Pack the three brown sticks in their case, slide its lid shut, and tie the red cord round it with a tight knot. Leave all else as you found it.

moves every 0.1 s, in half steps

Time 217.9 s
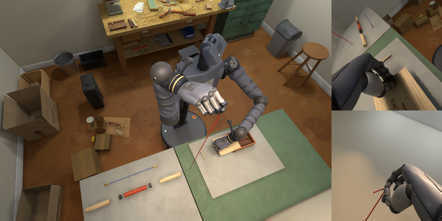C560 R539616312561557445542418462000t517541607i519551608m506545563r490543556l478542551e505687349 L593813356503600501596497527009t515466624i520442625m505442625r488444622l472445609e667765420

L500498500
hold
hold
hold
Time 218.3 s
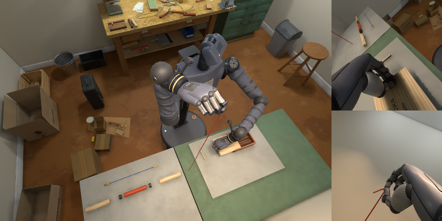C560 R540616312561557445542418462000t517541607i519551608m506545563r490543556l478542551e505687349 L594813356503600501596496527009t515466624i520442625m505442625r488444621l472445609e667765420

hold
hold
hold
hold
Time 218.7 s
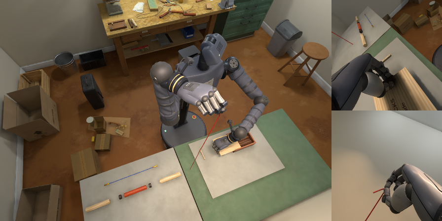C560 R540616312561557445542418462000t517541607i519551608m506545563r490543556l478542551e505687349 L594813356503600501596496527009t515466624i520442625m505442625r488444621l472445609e667765420

hold
L526498509
L553498518e533490533
L565500524e540488543
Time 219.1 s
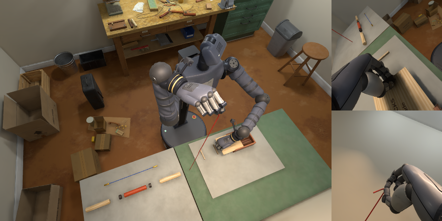C560 R539616312561557445542418462000t517541607i519551608m506545563r490543556l478542551e505687349 L599813358503600501596496527009t515465624i520442625m505442625r488444621l472445609e670764423

L565500526
L563500524
L561500522
L557500522
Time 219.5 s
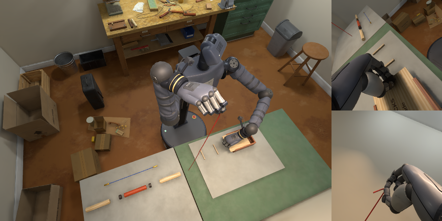C560 R540616312561557445542418462000t517541607i519551608m506545563r490543556l478542551e505687349 L614813363503600500596497527009t515465624i520442625m505442625r488444621l472445609e677762432

L553498520
L539498515
L524498509
hold
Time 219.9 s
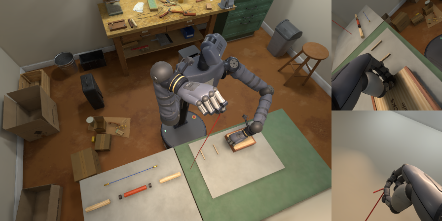C560 R540616312561557445542418462000t517541607i519551608m506545563r490543556l478542551e505687349 L621813366503600500596497527009t515466624i520442625m505442625r488444621l472445609e681762438

L502498502
Lt502472487m499506497r500503499
L500498500
hold
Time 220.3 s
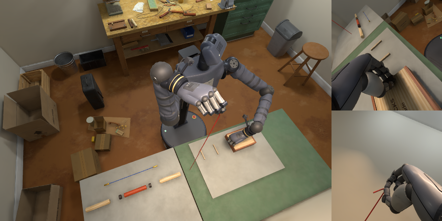C560 R540616312561557445542418462000t517541607i519551608m506545563r490543556l478542551e505687349 L621813366503600501596497527009t515465624i520442625m504442625r487444622l472445609e681762439

hold
hold
hold
hold
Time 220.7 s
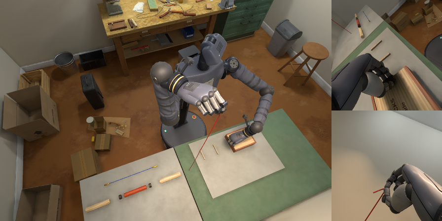C560 R540616312561557445542418462000t517541607i519551608m506545563r490543556l478542551e505687349 L621813366503600501596497527008t515465624i520442625m503442625r487444622l472445609e681762439

hold
R502500502 L502494502498500502500
R520506499 L512478506494500512500
R540512499 L524460511491500526500
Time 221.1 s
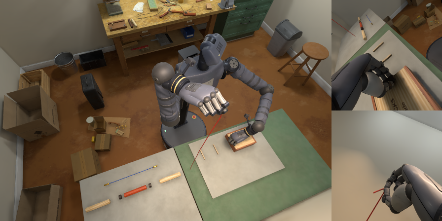C560 R542617312561557445542418462000t517541607i519551608m506545563r490543556l478542551e506688348 L623810367497600498596504526008t515465624i520442625m503442625r487444622l472445609e682762441

R550514498 L532452513489500532500
R552514498 L536454513487500532500e518498551
R548516496500502500500 L536456513487500532500
R546516496 L539458515489500532500
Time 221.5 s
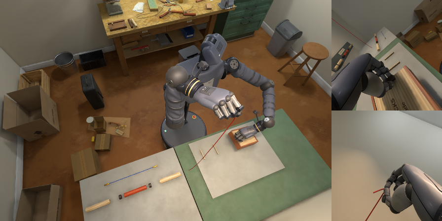C560 R552620311560557444542418462000t517541607i519551608m506545563r490543556l478542551e511691346 L629801369475596490593527525008t515465624i520441625m503442625r487444622l472445609e685762452

R546516496 L539462517489500532500
R546514496 L543466517489500532500t502472487i500518492m501507497r500504498
R548514496 L545468516489500532500
R548514498500502500500 L547472516489500532500
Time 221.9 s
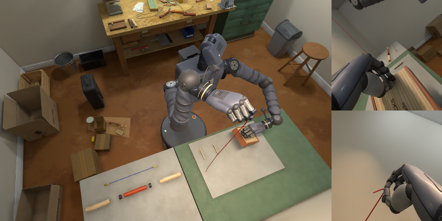C560 R563624310560557444542418461000t517541607i519551608m506545563r490543556l478542551e516695344 L638792372449584481582554521008t516465624i521442625m504443625r487444621l472445609e686765460

R548516496 L549476518489500532500i499517493r501503499
R548514496 L551480520489500532500
R548516496 L551484518487500532500
R548516496 L551488518487500532500e484530507
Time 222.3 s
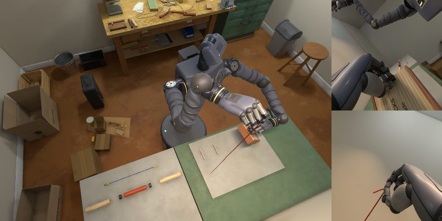C560 R574627309560557443541418461000t517541607i519551608m506545563r490543556l478542551e521698343 L648787376430567473565574515008t516465624i521442625m504442625r487444621l472445609e684768465

R548514496500502500500 L553492518489500532500e480538499
R548514494 L555496520489500532500e478538493
R548516496 L553500518489500532500e475538485
R548516494 L549504516491502530500e475536477
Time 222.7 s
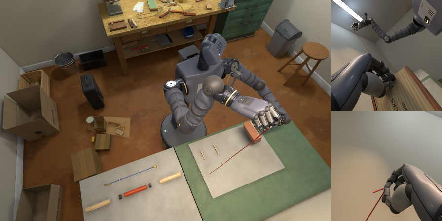C560 R584631309559557443541418460000t517541607i519551608m506545563r490543556l478542551e526700343 L659785380416544468545589507008t516465623i521441625m504442625r487444622l472445609e680776464

R548516494 L528506509495502518500
R548516494
R548516494500502500500 L500504498502500500500
R548516494
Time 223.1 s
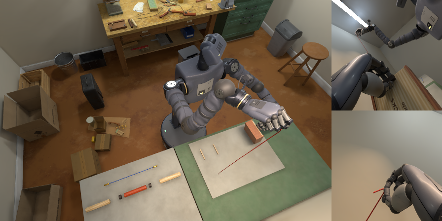C560 R593633308559557443541418460000t517541607i519551608m506545563r490543556l478542551e531702344 L662784381414539467539592505008t516465623i521441625m504442625r487444622l472445609e678779462

R550516494e512502502
R550514496e500498500
R546514494e498494500
R542514495500502500500e500494502
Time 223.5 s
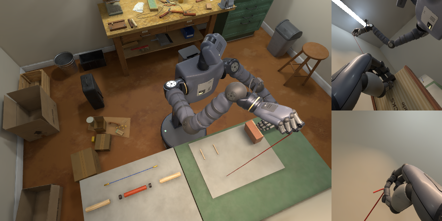C560 R605637306558557442541418460000t517541607i519551608m506545563r490543556l478542551e533702344 L662784381414539467539592505008t516465623i521441625m504442625r487444622l472445609e678779462

R528510497e500496502
hold
hold
hold
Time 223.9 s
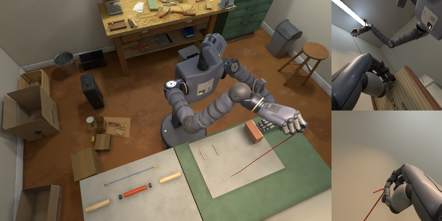C560 R607638306558557442541418460000t517541607i519551608m506545563r490543556l478542551e533702344 L662784381414539467539592505008t516465623i521441625m504442625r487444622l472445609e678779462

hold
hold
R502502496
hold
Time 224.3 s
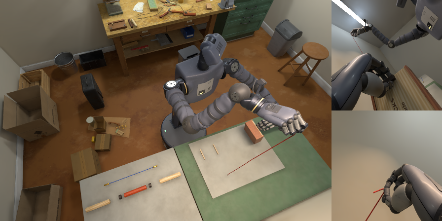C560 R607638306558557442541418460000t517541607i519551608m506545563r490543556l478542551e532702344 L662784381414539467539592505008t516465623i521441625m504442625r487444622l472445609e678779462

R502502496
hold
R502500498
hold
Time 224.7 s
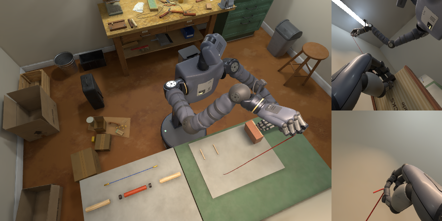C560 R607638306558557442541418460000t517541607i519551608m506545563r490543556l478542551e533702344 L662784381414539467539592505008t516465623i521441625m504442625r487444622l472445609e678779462

hold
hold
hold
hold
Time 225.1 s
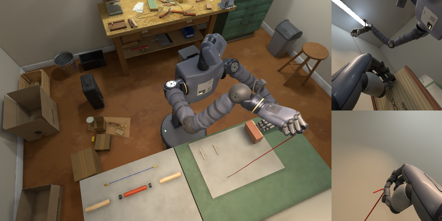C560 R607638306558557442541418460000t517541607i519551608m506545563r490543556l478542551e533702344 L662784381414539467539592505008t516465623i521441625m504442625r487444622l472445609e678779462

hold
hold
hold
hold
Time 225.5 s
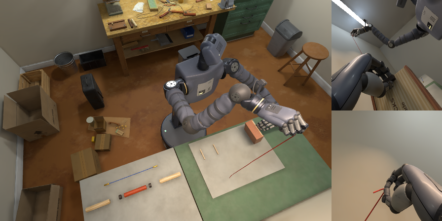C560 R607638306558557442541418460000t517541607i519551608m506545563r490543556l478542551e533702344 L662784381414539467539592505008t516465623i521441625m504442625r487444622l472445609e678779462

hold
hold
hold
hold
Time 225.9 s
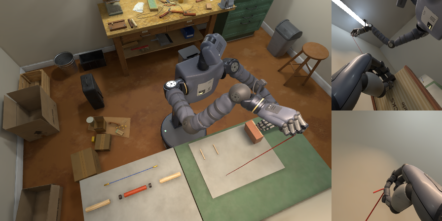C560 R607638306558557442541418460000t517541607i519551608m506545563r490543556l478542551e533702344 L662784381414539467539592505008t516465623i521441625m504442625r487444622l472445609e678779462

hold
hold
hold
hold
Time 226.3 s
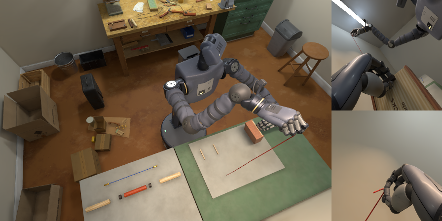C560 R607638306558557442541418460000t517541607i519551608m506545563r490543556l478542551e533702344 L662784381414539467539592505008t516465623i521441625m504442625r487444622l472445609e678779462

Lt501473488r500504498
hold
hold
hold
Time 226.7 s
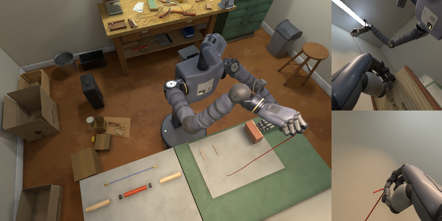C560 R607638306558557442541418460000t517541607i519551608m506545563r490543556l478542551e533702344 L662784381414539467539592505008t516465623i521441625m504442625r487444621l472445609e678779462

hold
hold
hold
hold
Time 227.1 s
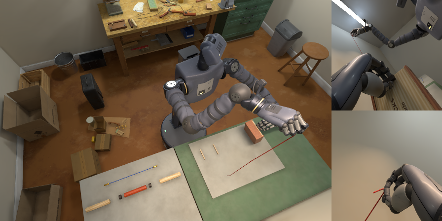C560 R607638306558557442541418460000t517541607i519551608m506545563r490543556l478542551e533702344 L662784381414539467539592505008t516465623i521441625m504442625r487444621l472445609e678779462

hold
hold
hold
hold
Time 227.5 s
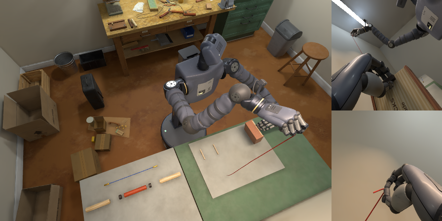C560 R607638306558557442541418460000t517541607i519551608m506545563r490543556l478542551e533702344 L662784381414539467539592505008t516465623i521441625m504442625r487444621l472445609e678779462

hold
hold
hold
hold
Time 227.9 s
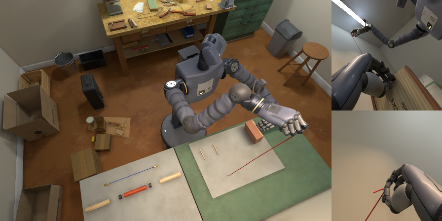C560 R607638306558557442541418460000t517541607i519551608m506545563r490543556l478542551e533702344 L662784381414539467539592505008t516465623i521441625m504442625r487444621l472445609e678779462

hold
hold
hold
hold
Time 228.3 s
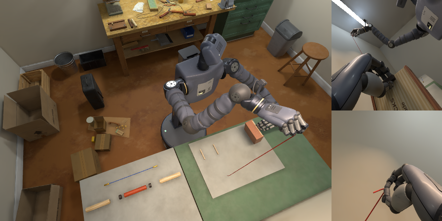C560 R607638306558557442541418460000t517541607i519551608m506545563r490543556l478542551e533702344 L662784381414539467539592505008t516465623i521441625m504442625r487444621l472445609e678779462

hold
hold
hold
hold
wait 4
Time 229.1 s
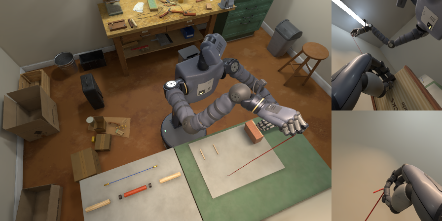C560 R607638306558557442541418460000t517541607i519551608m506545563r490543556l478542551e533702344 L662784381414539467539592505008t516465623i521441625m504442625r487444621l472445609e678779462

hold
R535518515500494500500
R567538528500488500500
R579552529502486502500
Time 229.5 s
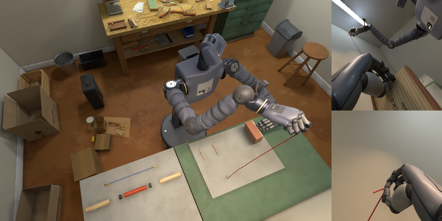C560 R616643310561557445543418462000t517541607i519551608m506545563r490543556l478542551e536705344 L662785381414539467539592505008t516465623i521441625m504442625r487444621l472445609e678779462

R575558525502488502500e518530495 Lt500473488i499518492
R569562522502488502500e508526494
R565564520504488504500e514530498
R565566522504488504500e526532501
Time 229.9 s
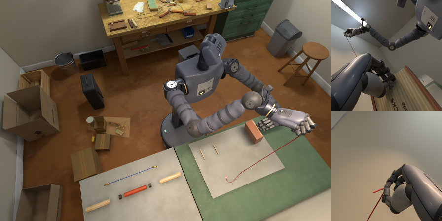C560 R629655314564560451547420464000t517541607i519551608m506545563r490543556l478542551e540711343 L662784381414539467539592505008t516465623i522441625m504442625r487444621l472445609e678779462

R569568524504488506500
R567568526504488506500
R565568528504488506500
R559568530504490506500
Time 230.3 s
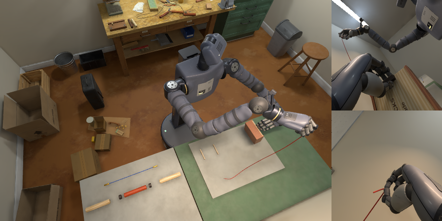C560 R645672321565564460555423466000t517541607i519551608m506545563r490543556l478542551e546719344 L662784381414539467539592505008t516465623i522441625m504442625r487444621l472445609e678779462

R557568532504490506500
R555568538504488506500
R550566544502488506500
R540566553502488506500
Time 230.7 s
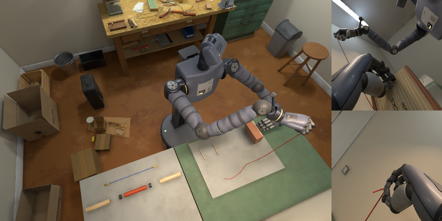C560 R657687331565568467561427469000t517541607i519551608m506545563r490543556l478542551e552727346 L662784381414539467539592505008t516465623i522441625m504442625r487444621l472445609e678779462

R530568557504490508500
R516568561504490508500e506538504
R504568564502490506500e496538498
R494568564502490506500
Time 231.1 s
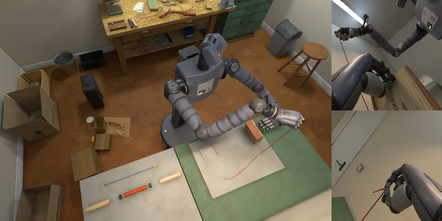C560 R660700343564571472566430472000t517541607i519551608m506545563r490543556l478542551e553735347 L662784381414539467539592505008t516465623i522441625m504442625r487444621l472445609e678779462

R488568562504490508500
R484568563504490508500
R482568565502488508500
R480568565502488508500
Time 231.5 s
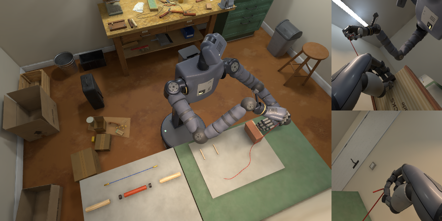C560 R656717360562576480572434477000t517541607i519551608m506545563r490543556l478542551e551746347 L662784381414539467539592505008t516465623i522441625m504442625r487444621l472445609e678779462

R478568561502490508500
R478568561502490508500
R480568563502490508500
R480568563502490508500
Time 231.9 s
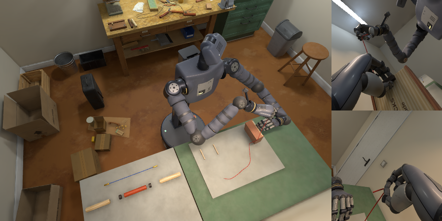C560 R651730372560579484576438481000t517542607i519551608m506545563r490543556l478542551e549756349 L662784381414539467539592505008t516465623i522441625m504442625r487444621l472445609e678779462

R480568563502490508500
R480568563502490508500e490534508
R478568563502490508500
R476568561502490508500
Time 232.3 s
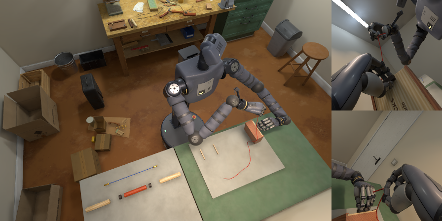C560 R646745386557582490581443486000t517542607i519551608m506545563r490543556l478542551e547764351 L662784381414539467539592505008t516465623i522441625m504442625r487444621l472445609e678779462

R476568561502488508500 L494504496502500496500
R472568559504486514500 L474504489507500484500e496506504
R466566553509486518500 L453506482513500472500e498504508
R458566544511488522500 L443508478515500465500e506492510
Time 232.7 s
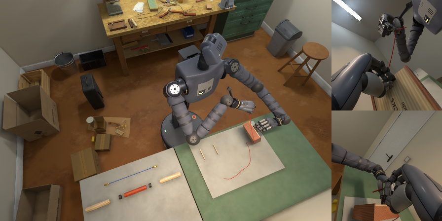C560 R639762400548588500588452492000t517542607i519551608m506545563r490543556l478542551e544772354 L656785379420552469551585510008t516465623i522441625m504442625r487444621l472445609e677780463

R451568532513490524500 L443512478515500461500i498519491m501508496e512484508
R444570514513492522500 L445516480515500461500e512484502
R442570498513496520500 L445520480515500463500e512484496
R441570484513498520500e428536501 L447524480513500464500t501471487i497520491r501504498e510484490
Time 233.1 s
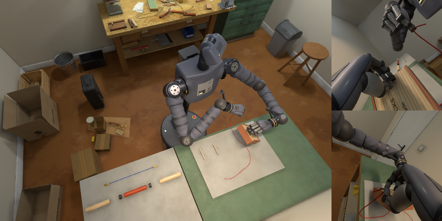C560 R626777403534594510594467492000t517542607i519551608m506545563r490543556l478542551e534778354 L644789374437574476572567518008t516465623i523441625m505442625r487444621l472445609e680776463

R443570474515500517500e420536505 L449526482513500464500t501470486i497521491m500509496e507484484
R445570470515500517500 L451530484515500463500t501469486
R447570466513500518500 L453532484515500463500
R449572464513500518500 L455534482513500464500t499469486i490518492m500508497
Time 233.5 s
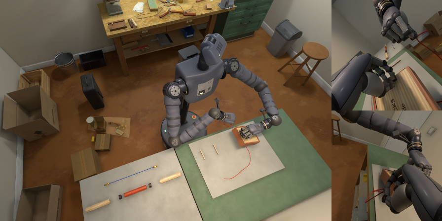C560 R613793397521596520598481490000t517542607i519551608m506545563r490543556l478542551e516784354 L635796371459590485587544524008t518466624i530444625m505443625r487444621l472445609e681773459

R449574462513500518500 L455534482511500464500t499470486m500506497r501503499
R447572462513502516500 L457538483511500464500t499472488i492517492
R447572464515502515500 L461538485513500464500t501474489i499517493
R447574468515502517500 L466540487513500466500t503474489m500507497
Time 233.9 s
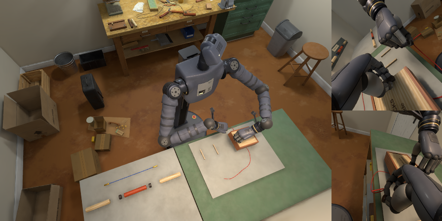C560 R601809389510595530599494487000t517542607i519551608m506545563r490543556l478542551e499784356 L627805368485599494595516526009t514466624i519442625m504443625r488444621l472445609e680772450

R451568474513502516500 L468540489511500468500t503473489
R467542485 L476534493509500472500
R488514496502500504500 L484524495507500480500
L492512498504500488500
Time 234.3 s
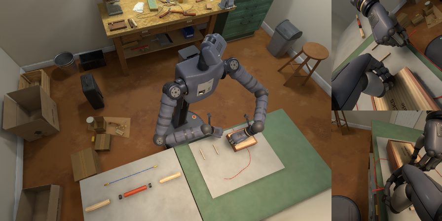C560 R595816386505594534599500487000t517542607i519551608m506545563r490543556l478542551e491784357 L623812367502600500596498527009t514466624i520442625m504443625r488444621l472445609e677771442

hold
R502500500 Lt503474489m500506497r500502499
hold
Lt504475490m500506498
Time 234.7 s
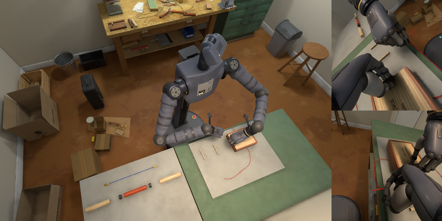C560 R595816386504594534599501487000t517542607i519551608m506545563r490543556l478542551e491784357 L623813367504600501596496527009t514466624i520442625m504443625r488444621l472445609e677771441

Lt502482494i500512496m500504499r500501500
L500500500t501495499i500503499m500501500
Lt500501500i500499500m500499500r500499500l500499500
Lt500502500i500498500m500498500r500498500l500497500
Lt500503500i500496500m500496500r500496500l500496500
